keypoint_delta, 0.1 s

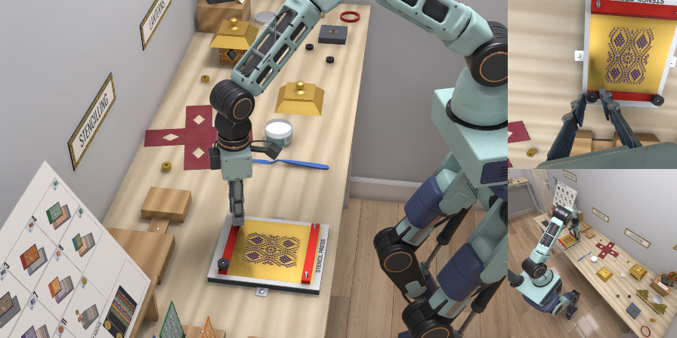R -65 1106 1234, -1 100 0, 15 0 -99, 32. Base. Camera 1157, -2 63 78, 100 3 0

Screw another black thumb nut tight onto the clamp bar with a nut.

R500500499476500492524500512 B500500500
